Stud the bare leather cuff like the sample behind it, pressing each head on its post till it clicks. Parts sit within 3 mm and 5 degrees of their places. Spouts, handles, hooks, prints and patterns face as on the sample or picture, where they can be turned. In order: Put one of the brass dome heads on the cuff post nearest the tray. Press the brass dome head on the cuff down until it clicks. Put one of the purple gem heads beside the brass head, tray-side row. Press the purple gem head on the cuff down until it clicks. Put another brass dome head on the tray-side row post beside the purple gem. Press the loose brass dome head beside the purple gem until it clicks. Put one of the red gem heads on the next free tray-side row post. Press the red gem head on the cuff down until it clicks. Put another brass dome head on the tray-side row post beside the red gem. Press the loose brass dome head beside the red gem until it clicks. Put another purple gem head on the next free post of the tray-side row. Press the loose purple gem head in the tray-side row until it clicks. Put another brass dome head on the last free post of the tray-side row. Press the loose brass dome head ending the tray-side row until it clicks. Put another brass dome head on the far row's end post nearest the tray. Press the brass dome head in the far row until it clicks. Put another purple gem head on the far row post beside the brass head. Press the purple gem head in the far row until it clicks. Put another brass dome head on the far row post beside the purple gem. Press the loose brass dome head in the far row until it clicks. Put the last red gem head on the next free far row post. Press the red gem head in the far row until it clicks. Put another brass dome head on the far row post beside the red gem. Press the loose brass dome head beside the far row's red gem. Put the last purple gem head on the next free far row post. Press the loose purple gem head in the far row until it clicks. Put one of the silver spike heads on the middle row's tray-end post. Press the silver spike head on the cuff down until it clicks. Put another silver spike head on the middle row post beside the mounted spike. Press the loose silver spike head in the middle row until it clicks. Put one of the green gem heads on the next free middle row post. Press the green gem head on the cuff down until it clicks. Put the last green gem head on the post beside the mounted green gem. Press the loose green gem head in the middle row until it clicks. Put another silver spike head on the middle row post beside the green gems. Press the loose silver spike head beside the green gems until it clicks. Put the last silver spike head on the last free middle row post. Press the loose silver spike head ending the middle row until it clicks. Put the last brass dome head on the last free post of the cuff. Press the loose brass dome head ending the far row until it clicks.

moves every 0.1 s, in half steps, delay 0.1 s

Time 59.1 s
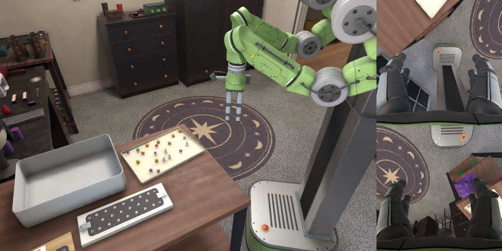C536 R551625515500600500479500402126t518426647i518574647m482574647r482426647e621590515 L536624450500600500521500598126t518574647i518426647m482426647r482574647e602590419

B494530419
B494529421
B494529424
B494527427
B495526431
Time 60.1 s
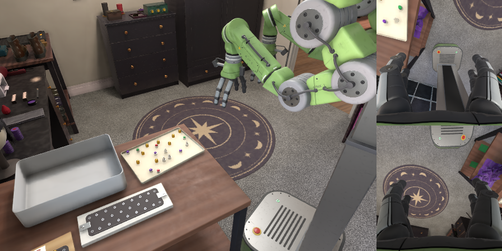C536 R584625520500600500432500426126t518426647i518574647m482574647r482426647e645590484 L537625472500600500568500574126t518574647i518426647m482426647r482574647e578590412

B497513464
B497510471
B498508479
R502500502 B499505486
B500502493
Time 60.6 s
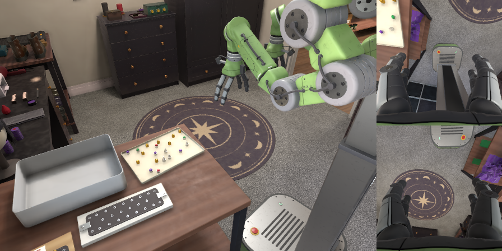C536 R590625519500600500425500434126t518426647i518574647m482574647r482426647e648590475 L539625476500600500575500566126t518574647i518426647m482426647r482574647e572590412

hold
hold
hold
hold
hold
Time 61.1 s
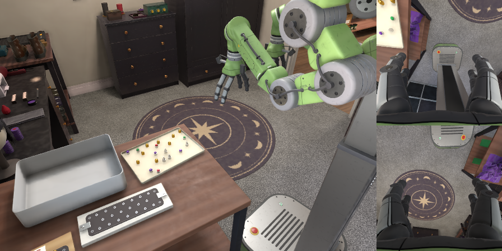C536 R591625519500600500424500435126t518426647i518574647m482574647r482426647e648590475 L539625477500600500576500565126t518574647i518426647m482426647r482574647e572590413

L494502505500488500500t500496500i500504500m500504500r500496500
L489504511498478498500t500490500i500510500m500510500r500490500
L487502515498474498500t500488500i500512500m500512500r500488500
L485500515500472498500t500490500i500511500m500511500r500489500
L485500511500472498500t500493500i500511500m500511500r500489500
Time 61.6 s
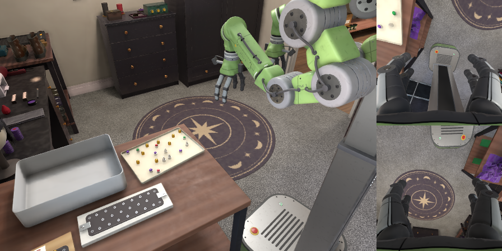C536 R591625519500600500424500435126t518426647i518574647m482574647r482426647e648590475 L537625479501600499567500575114t518565647i518435647m482435647r482565647e570590416

L485500510500472498500t500495500i500511500m500511500r500489500
L485500510500474500500t500495500i500511500m500511500r500489500
L485500510498474500500t500494500i500511500m500511500r500489500
L483498508498474498500t500493500i500511500m500511500r500489500
L483498508500472498500t500492500i500511500m500511500r500489500
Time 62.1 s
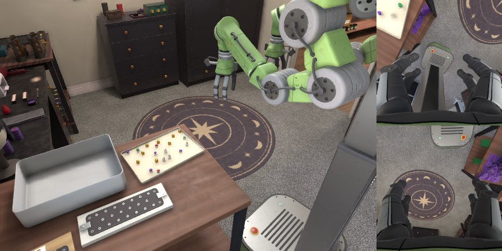C536 R591625519500600500424500435126t518426647i518574647m482574647r482426647e648590475 L533626482503600498545500589087t518555647i518451647m482451647r482549647e567589420

L482498506500472498500t500491500i500512500m500512500r500488500
L482498506500474498500t500491500i500512500m500512500r500488500
L482496506500474498500t500491500i500512500m500512500r500488500
L482496504500474498500t500491500i500512500m500512500r500488500
L480494502500472498500t500488500i500507500m500507500r500493500
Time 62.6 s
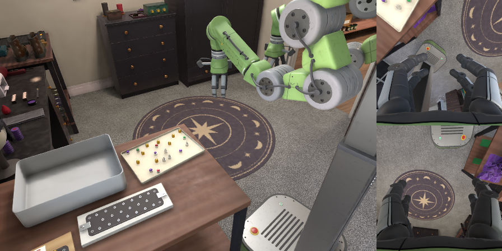C536 R591625519500600500424500435126t518426647i518574647m482574647r482426647e648590475 L527625485506600499518500598054t518540647i518470647m482470647r482530647e564588424

L482494502500472498500t500488500i500506500m500506500r500494500
L482496502500474498500t500487500i500504500m500504500r500496500
L480496502502474498500t500498499i500505499m500505499r500495499
L480496500502474498500t500495498i500510497m500510497r500490497
L480496500500474498500t500499500i500501500m500501500r500499500
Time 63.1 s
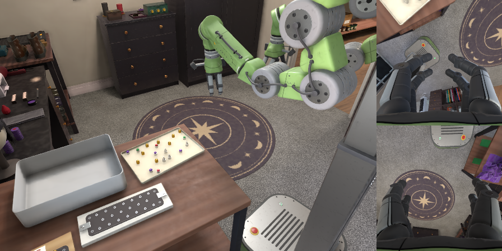C536 R591625519500600500424500435126t518426647i518574647m482574647r482426647e648590475 L521624486509600501492500600031t518526647i518479646m482479646r482521646e560587427

L482496500500472498500t500494499i500504499m500504499r500496499
L482496500502472498500t500494499i500504499m500504499r500496499
L480496500502474498500t500498501i500497501m500497501r500503501
L480494498500474498500
L480496498500474498500t500502501
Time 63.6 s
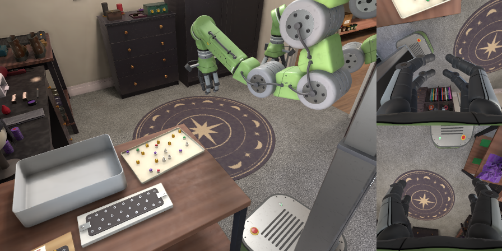C536 R591625519500600500424500435126t518426647i518574647m482574647r482426647e648590475 L516623486511599504467500594021t518520646i518483646m482483646r482517646e557587428

L480496498502470498500
L480494498502458498500
L478494500502444498500
L476494500502438500500
L476494498502436500500
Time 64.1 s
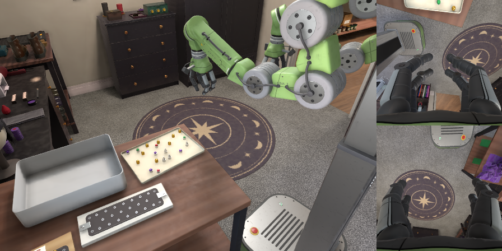C536 R591625519500600500424500435126t518426647i518574647m482574647r482426647e648590475 L510622486511599509432500574026t518521647i518479647m482479647r482521647e554588429

L476496496502436498500e494510497
L476494496502438498500e498502496
L476494496502438500500e499500494
L475494494504436500500e499504494
L475494494504436500500e502504496
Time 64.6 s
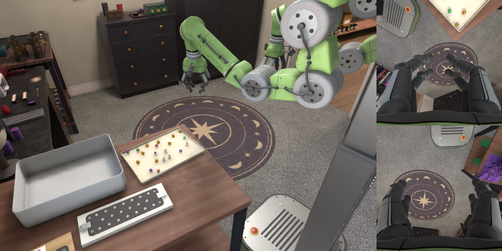C536 R591625519500600500424500435126t518426647i518574647m482574647r482426647e648590475 L502621485504599516403500523026t518521647i518479647m482479647r482521647e553590429

L475494492502436500500e500506498
L475494490502436502500e502504498
L475494490502436502500
L477494490502436502500
L477494488502436502500
